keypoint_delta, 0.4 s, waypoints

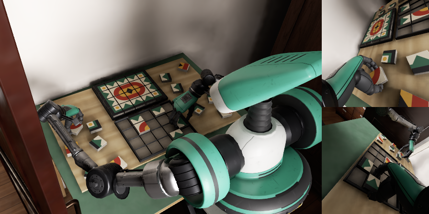R 160 1033 904, -2 100 0, -85 -2 -52, 53, tips 15 12 124, 24 80 126, 7 80 125, -10 43 56, -22 41 51. L -283 1043 855, 0 100 2, -37 2 -93, 47, tips 15 -14 124, 24 -76 125, 6 -76 125, -10 -40 66, -21 -40 59. Base. Camera 1070, 5 72 69, 100 -7 0

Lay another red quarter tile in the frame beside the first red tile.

R500498500503500503496499498t501498500i500503500m500502500r500498507l501498506 L500497500506499516493500484t502478496i499511498m500511497r500500495l501499496 B500500500
